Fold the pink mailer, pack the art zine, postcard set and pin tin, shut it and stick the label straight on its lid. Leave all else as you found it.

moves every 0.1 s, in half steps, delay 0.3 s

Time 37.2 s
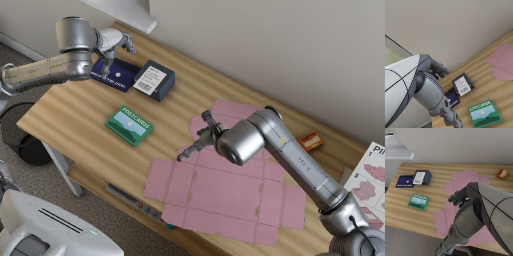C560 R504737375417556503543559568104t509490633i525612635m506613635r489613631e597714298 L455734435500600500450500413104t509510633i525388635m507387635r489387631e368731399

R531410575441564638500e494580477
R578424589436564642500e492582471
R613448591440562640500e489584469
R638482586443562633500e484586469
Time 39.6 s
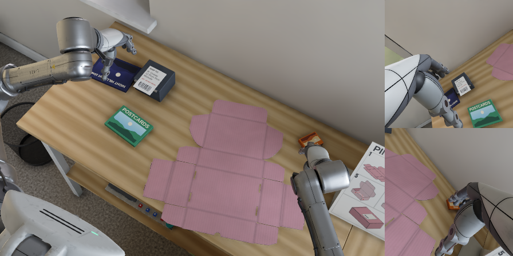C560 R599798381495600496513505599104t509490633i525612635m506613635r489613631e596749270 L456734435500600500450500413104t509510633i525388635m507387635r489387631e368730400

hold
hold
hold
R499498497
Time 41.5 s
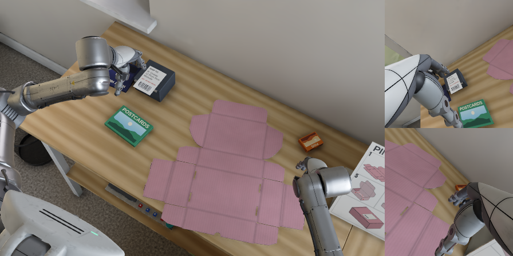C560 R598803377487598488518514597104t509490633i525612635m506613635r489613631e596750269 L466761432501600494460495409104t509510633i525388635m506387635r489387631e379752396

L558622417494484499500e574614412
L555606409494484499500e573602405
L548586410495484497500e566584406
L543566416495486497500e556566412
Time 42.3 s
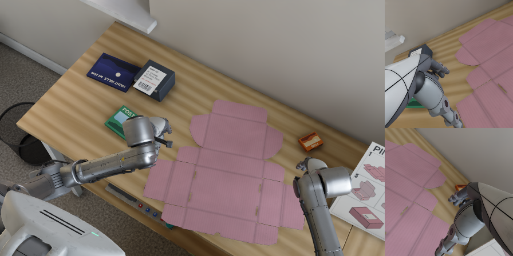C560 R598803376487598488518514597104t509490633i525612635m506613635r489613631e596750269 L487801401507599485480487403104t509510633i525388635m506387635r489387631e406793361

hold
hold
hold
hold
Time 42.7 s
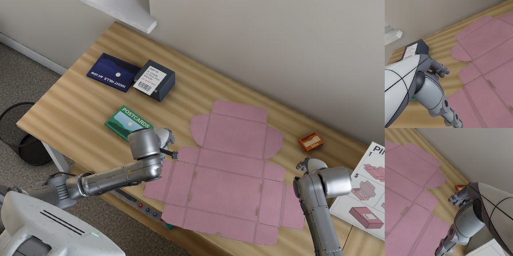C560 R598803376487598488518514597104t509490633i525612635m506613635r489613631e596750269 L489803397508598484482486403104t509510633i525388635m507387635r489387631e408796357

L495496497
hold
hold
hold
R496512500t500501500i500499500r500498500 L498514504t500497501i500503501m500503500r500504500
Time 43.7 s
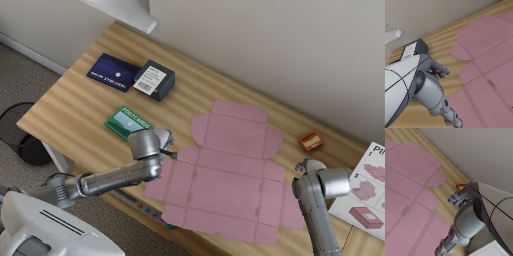C560 R598809377487598488518514597100t509494634i525610636m506611635r489611631e594753269 L489809398507598484482486403092t510502634i525396636m506394635r489394631e407796355

R496536500 L501540512t502490500i500510500m500510500r500511500
R496532500 L501534512t502490500i500510500m500511500r500511500
R496528498 L499530511t502489500i500510500m500511500r500510500
R497524496 L500526509t502490500i500511500m500511500r500510500
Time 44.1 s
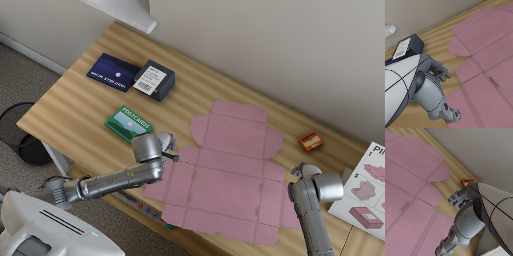C560 R597818377487598488517514597104t509491633i525611635m506611635r489612631e592757270 L490819401507598484482486403067t512491634i525408635m506408635r489408631e405797353

R497520496 L500524509t501491500i500505500m500505500r500505500e495498504
R497518496 L500522509t500498500i500505500m500504500r500505500
R497516496 L498516508t500498500
R497514496 L499512506t500498500
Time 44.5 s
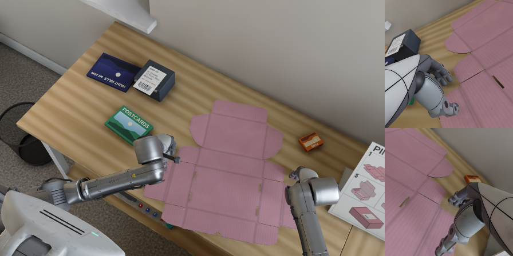C560 R597824377487598488518514597103t509492634i525611635m506611635r489612631e590760270 L491825403507598484482486403041t514478634i525420635m506421635r489420631e404797353

L498512504t501486497i499507498m500503499
R497512496 Lt502475493i499513497m500506499
Lt502478493i499513497
Lt498511503i501494502m500496503
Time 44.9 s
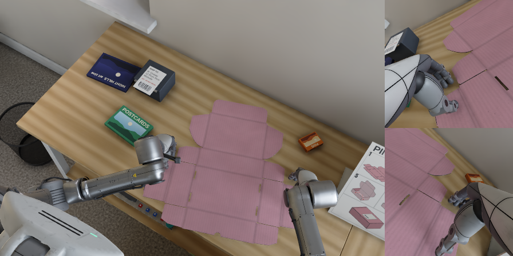C560 R597825377487599490518512598103t509492634i525611635m507610634r489612631e589761270 L491827405508599485482487403035t514475634i525424635m506425634r489423631e404797354

R496508494m499501502 L496506494m500492503
R495504484m499502502 L494500481m500491503r499498501
R492498471 L492496471i500495501m500491503r499499501
R490498459495504502500 L492498476498502499500m500494502
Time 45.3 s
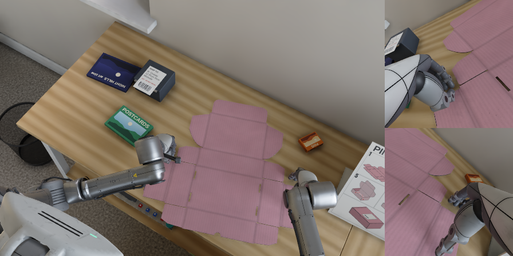C560 R597826377488599491518511598103t509492634i525611635m507610634r489612631e589761270 L491827405507599485482487403018t516464632i524430634m506430633r489424630e404797354

R484500452495508502500m500495501 L494500486498506499500t500501500i500499500
R479500444496512500500m500495501 L495502493497512501500m500500501
R476500443497516501500m500495501 L495502497497516501500
R474502442497516501500m500495501 L495502497498516499500m500502501r501501500
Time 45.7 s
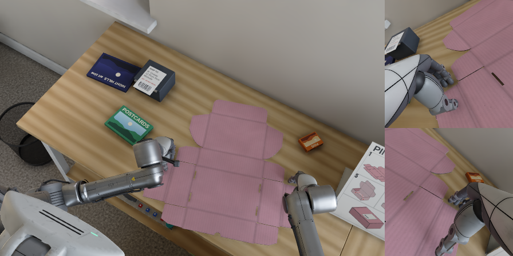C560 R595825369487599490520512597104t509492634i525611635m506614636r489612631e590762262 L490826401508599485480487403038t514475634i525423636m507419636r488422632e402798351

R473502443496516503500m500496500 L495502497498516499500m500503500
R469502442496516503500 L493502496497516501500m500503500
R467502441497516501500m500497500 L495502497497516501500m500503500
R475502456497512501500 L495502497500512500500
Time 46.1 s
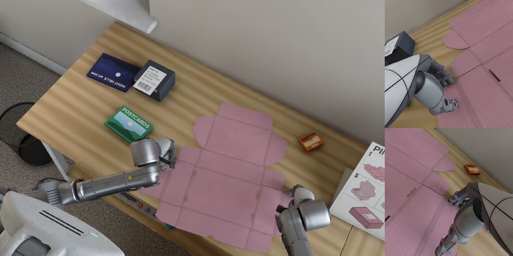C560 R591825359487599491530512595103t509492634i525611635m506611636r489612631e589764249 L489826401506599484470487406037t514475634i525423635m506420636r489423632e399797354

R484498474497506501500 L496498498500508500500
R494486490m500499500 L499488502m500501500
R496474503 L501474503e503492515
R491470513499500502500m500502500 L502464492502500496500e502494510
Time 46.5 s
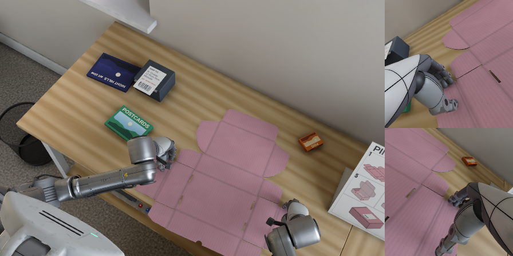C560 R586825349485599493539513591102t509492634i525611635m507609636r489612631e587766241 L488826400504599484461487409036t514475634i525423635m507423636r489423632e396796355

R477474522504500502500 L505464473507502495500m500500499
R444484539508502502500 L512472432519504489500
R411494555513502505500e471546544 L521480389531508482500
R387500563517500506500 L527488350544510475500
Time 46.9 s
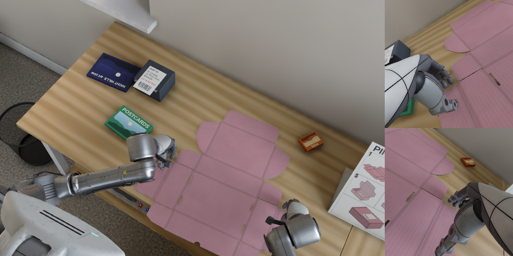C560 R584820350484598492540514591102t509492634i525611635m507609636r489612631e588765243 L489821399505599485459488409036t514475634i525423635m507424636r489423632e396795356

R377500565517500506500 L530492327550512472500e464532381
R389500560515500506500 L532494319551514470500e465522383
R410500548513500505500 L533498326549514471500e474514397
R448500527 L530500349541514476500e486508423
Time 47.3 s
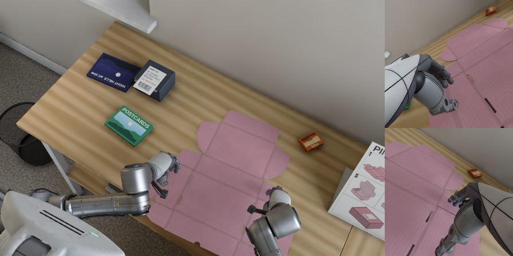C560 R561819365480598504540505591103t509492634i525611635m507610636r489612631e579777253 L496816370521597515455523414036t514475634i525423635m507424635r489423632e390803335

R482500509504500502500 L523500381531512482500e495504453
L513502430517508489500
L504502475
hold
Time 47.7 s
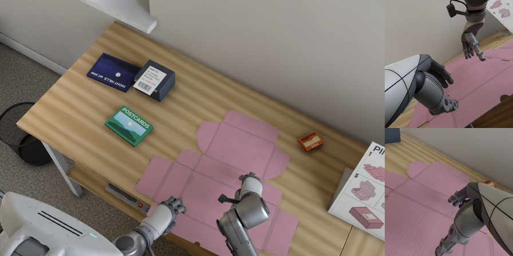C560 R549819372478597510540500592103t509492634i525611635m507610636r489612631e572783258 L503814340539582542455556431036t514475634i525423635m507424635r489423632e387805318

hold
L498500499
hold
L500502500
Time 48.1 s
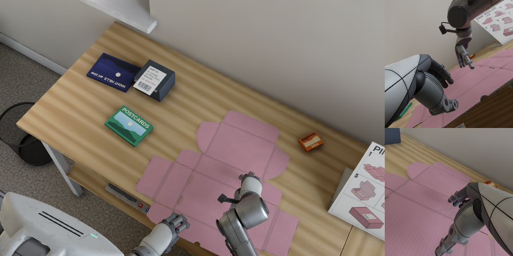C560 R549820372478597510540500592103t509492634i525611635m507610636r489612631e572783258 L503815337541581543455559433036t514475634i525423635m507424635r489423632e387805317

hold
hold
hold
R484514510 L506520480510502494500
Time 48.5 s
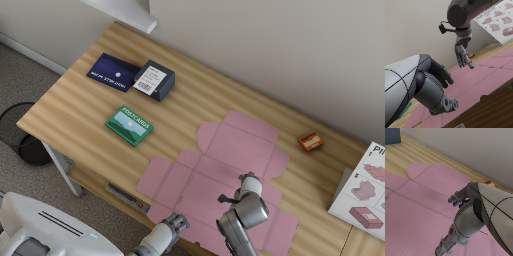C560 R549820372478597510540500592103t509492634i525611635m507610636r489612631e572783258 L504815337541581543455559433036t514475634i525423635m507424635r489423632e387805317

R473532518 L514544464518504487500
R478538511 L511556470518504487500
R492534503 L507554486514504489500
R498526499 L506544501508504493500
R497526496m499502500 L507532517503502495500
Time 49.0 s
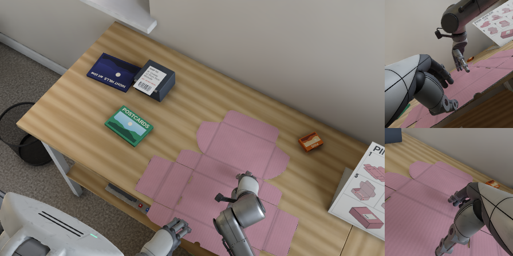C560 R546825374478597510540500592103t509492634i525611635m507610636r489612631e568786260 L506822332547573550458568440036t514475634i525423635m507424635r489423632e388805317

L513518536498504495500e509498539
Rr500499500 L517504547496506495500e507496548
R498522499m498502501 L513494540493506496500
Rm498503502 L510484525491502500500
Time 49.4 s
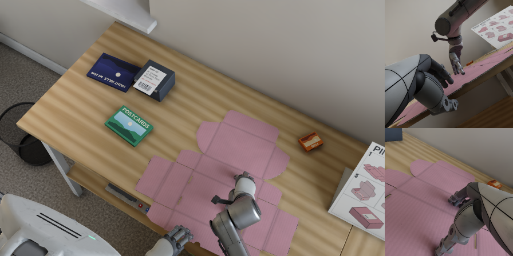C560 R546827374479597513540497591102t509492634i525611635m508609634r489612631e566787259 L508829334551569552460572444036t514475634i525423635m507424635r489423632e390805323

R497522496m498504502r499499501 L508468515485496508500
L507454513477492515500
Rt500502501m497505502 L509452518469490520500
L511458526463488524500t501496500e543508468
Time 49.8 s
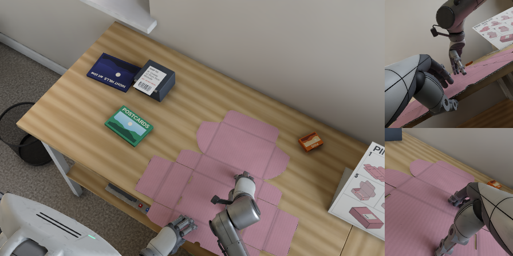C560 R546827375480597513540496591103t509490633i525611635m508609634r489611631e566787259 L511828341553571546459569440037t514476634i525423635m507424635r489423632e390804326

Rm497506502 L516462535460488525500t501494500e564508481
Rm498506501r501500500 L521468547460488525500t501492499e580506494
Ri500501500m499504501 L525474560461488523500t502490499e590500508
Rt500505501i500498500m500499500 L530482569463490519500t502489499e591492542
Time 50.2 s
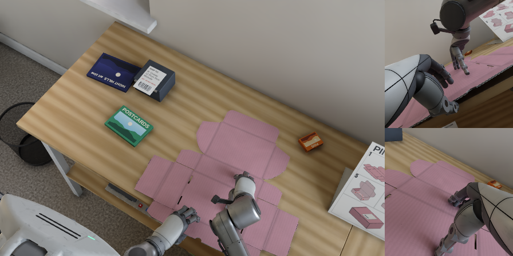C560 R546826375479597512540497592102t509491633i525611635m507609635r488611632e567787260 L512819345538588530456545423042t513481635i525423635m507424635r489423632e399806320

Rt500509502i500495502m500495501 L531500575469492516500t502489499e571484581
Rt500508502i500497501 L531516575476492512500t502488498e551476598
Rt500506502i500501500m499496501r499500500 L522518558485494508500t502487498e528478577
Rt500504501i500502499 L509514531494496504500e508486549
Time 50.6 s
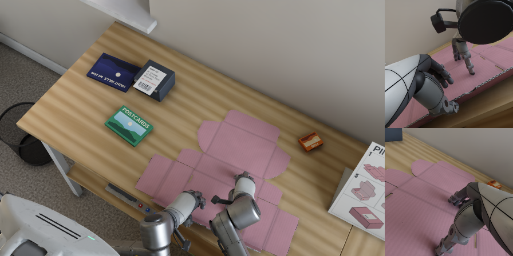C560 R546826375479597512540497591101t509493634i525607636m507612635r489611631e566787260 L517816356523597505456515411041t513480635i525423635m507424635r489423632e415805328

Rt500505501i500501500 L491498491496500500500t502488498e491494527
Rt500510502i500498500m499495501 L479486458492502498500e479502501
Rt500514502i500497500m499494501 L471494447494504499500e473508482
Rt500511502i500498500m499495501 L473506452498504499500e472510476
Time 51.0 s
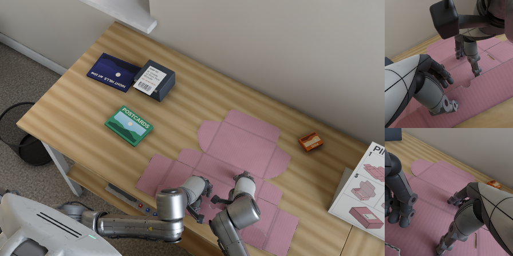C560 R546826375480597512541497591098t509494634i525605637m507612634r490611631e566787260 L520819364518598495458503409036t514476634i525423635m507424635r489423632e418802340

Rt500508502i500502500 L483508471t500499500
Rt500505501i500504499m499496501 Lt500501501
Rt500503500i500503499 Lt499503501
Rt500502500i500502499m499497501 Lt499503501
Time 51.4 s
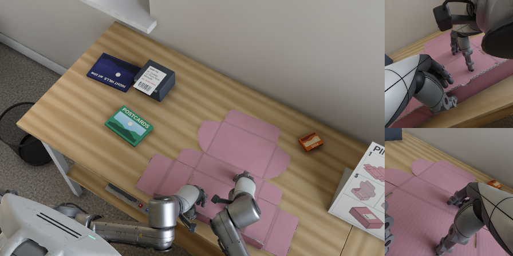C560 R546826375479597512540498591097t509494634i525603637m507613634r489611631e567787260 L515818353519598491455500411028t516467633i525423635m507424635r489423632e413803336

Rt500502501 Lt499503500
Rt500502500i500506498 Lt499503500
Rt500501500 Lt500503500
Rm499498501
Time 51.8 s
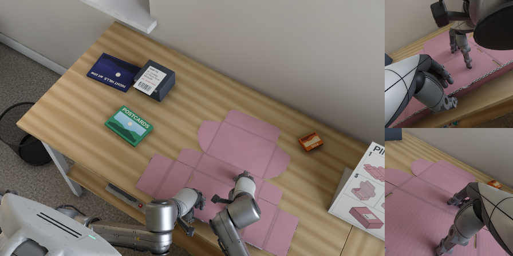C560 R546826375480597512540497591098t509493634i524603637m507612634r489611631e567787260 L515818353519598491456500410032t515471634i525423635m507424635r489423632e413803336

Lt500501500
Ri501506498
R496520494t500503501i501504499m499494501r499493500 Lt500499500i500502500m500501500r500502500
R498498495t500517503i500496500m499490501 Lt501495500i500505500m500504500r500506500
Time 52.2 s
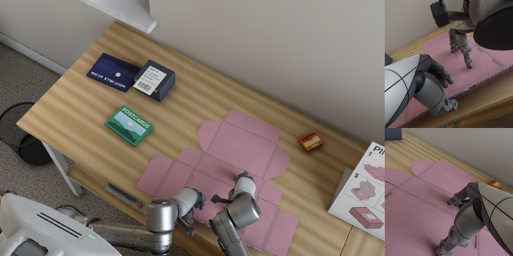C560 R546826375480597512540497591099t509493633i524604637m507612634r489611631e567787260 L515818353519598491456500410036t514475634i525423635m507424635r489423632e413803336

R497474496t501535503i499486502m499484501 L498500499500502500500t500499500i500505500
R502468501499498506500t502547499i499478502m499482501 L496498498i500505500m500504500r500506500
R509476509504496506500t501537495i499484499m500488500r500497500 L493498496t500502500i500505500m500504500r500506500
R519488519508492511500t497479498i502509497r500482500 Li500505500m500504500r500506500
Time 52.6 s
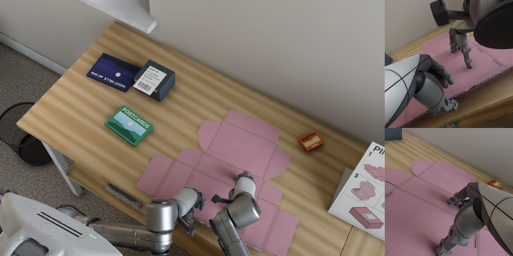C560 R546825375479597510540499592073t512509637i524595639m506602635r489604631e568786260 L515818354518598491455500411030t515473634i525427636m507427635r489428632e413803336

R531492527511490514500t496474499i502508496m500496500r500486500 Li500506500m500504500r500506500
R533494528513490514500t496474499i501510497m500502500r500495500 Li500506500m500504500r500506500
R519496516t498489498i500507498m500506500r500507500 Li500506500m500504500r500506500
Li500506500m500504500r500506499
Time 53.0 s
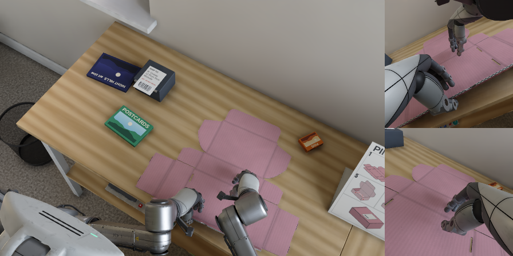C560 R550821379471595514536498593057t513517636i525589637m506590635r489590631e572783261 L515818353519598491455500411027t514475634i525433636m507432635r489435632e412803336

Li500506500m500504500r500506499
Li500506500m500504500
Lm500505500
R496498498 L498498499m500505500
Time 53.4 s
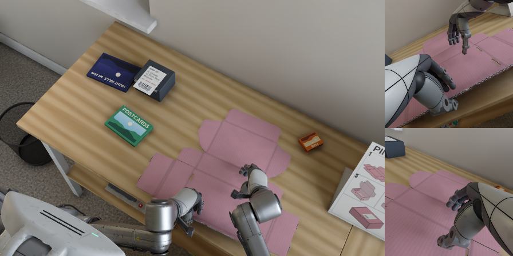C560 R552821381467593516533495594073t511507634i525596635m506596635r489596631e573781261 L515818353518598491455500411022t514476634i525440636m507436635r489442631e412803336

R489498495497502496500 Lm500505500
R492500498498502499500 Lt501494500i500503499m500499500r500501500
R512500515505496507500 Lt502482496i498509496m500502498r500504500
R535498533513490514500 Lt504467490i496516493m499507496
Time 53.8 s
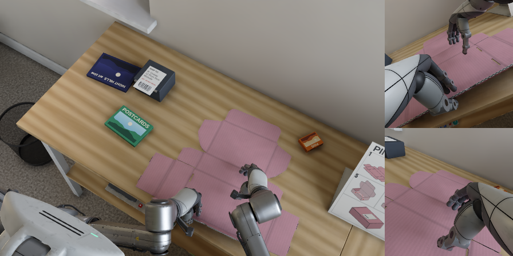C560 R552821381468593516534495594074t511506634i525596635m506596635r489597631e573782261 L515818353518598491455500411016t514476634i525445636m507442635r489445631e412803336

R544496541518488518500 Lt505459481i494522488m499512494
R543496540518488518500 Lt504463482i494523487r500506497
R537496537515490514500 L496498498t504463482i492525486m500508497r500508496
R529498531511494510500 Lt504464482
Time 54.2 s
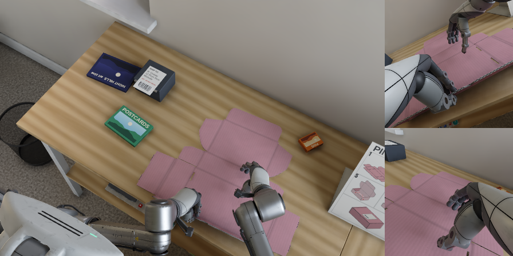C560 R557821386459589520529491595074t511506634i525596635m506596635r489597631e577778263 L515818353519598491455500411000t516463633i524449634m506448632r489447632e412803336

R520504522506498505500 Lt504463482r500506497
R511512514 Lt504463481
R504522509502500501500 Lt504462481
R500526504 L498498499t504462481m499507496
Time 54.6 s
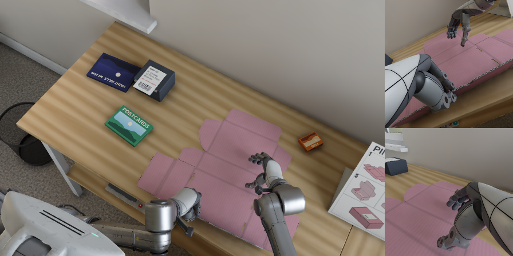C560 R563821393451583525524486596074t511506634i525596635m506596635r489597631e581772269 L515818353519598491455501411000t516464633i525450634m507449633r489449631e412803336

R499516502500500500500 L496490498500502500500t504463481
L497472496504500497500t504463481
L498446495506500496500t504463481
L501424498504500497500t504463481
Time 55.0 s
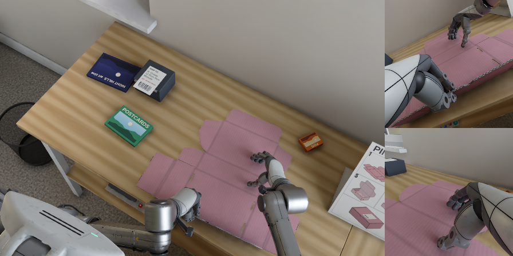C560 R564824395450583525524486596075t511505634i525596635m506596635r489597631e581772271 L514817353519598491455501411000t516464633i525450634m507449633r489449631e412803336

L508416515499500502500t504463481e555486524
Rt500502501 L512420529494500504500t504463482i492524486e563480535
R498508499 L512434533494500504500t504463482e558480532
R501496498 L509452527495500502500t504463482e544484525
